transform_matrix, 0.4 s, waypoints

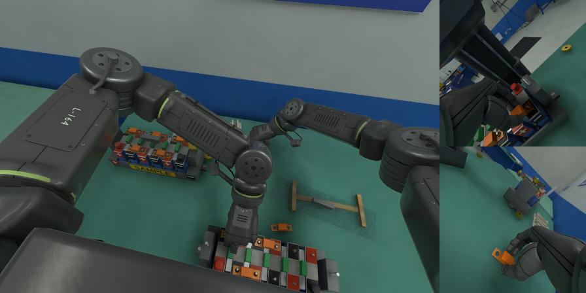R 547 -30 872, 0 0 -100, -17 98 0, 25, tips 13 21 104, 20 58 105, 5 58 106, -9 34 55, -18 33 50. L 227 5 969, -3 -1 -100, 100 -3 -3, 14, tips 13 -26 105, 20 -52 105, 5 -52 106, -9 -36 47, -18 -35 43. Base. Head 12 55. Camera 126 15 1468, 56 12 -82, 21 -98 0
right matrix: -0.985 -0.174 0.000 0.547 -0.174 0.985 0.000 -0.030 0.000 0.000 -1.000 0.872; gripper: 0.025; thumb: 0.013 0.021 0.104; index: 0.020 0.058 0.105; middle: 0.005 0.058 0.106; ring: -0.009 0.034 0.055; little: -0.018 0.033 0.050
left matrix: 0.025 0.999 -0.025 0.227 1.000 -0.026 -0.014 0.005 -0.015 -0.025 -1.000 0.969; gripper: 0.014; thumb: 0.013 -0.026 0.105; index: 0.020 -0.052 0.105; middle: 0.005 -0.052 0.106; ring: -0.009 -0.036 0.047; little: -0.018 -0.035 0.043
base: 0.000 0.000 0.000
head: 0.210 0.959

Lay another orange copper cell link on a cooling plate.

right matrix: -0.985 -0.174 0.002 0.547 -0.174 0.985 0.000 -0.030 -0.002 0.000 -1.000 0.870; gripper: 0.000; thumb: 0.013 0.028 0.104; index: 0.020 0.048 0.106; middle: 0.005 0.049 0.106; little: -0.018 0.033 0.049
left matrix: 0.025 0.999 -0.024 0.227 1.000 -0.025 -0.015 0.005 -0.015 -0.024 -1.000 0.970; gripper: 0.020; thumb: 0.013 -0.022 0.105; index: 0.020 -0.056 0.105; middle: 0.006 -0.056 0.106
head: 0.213 0.959
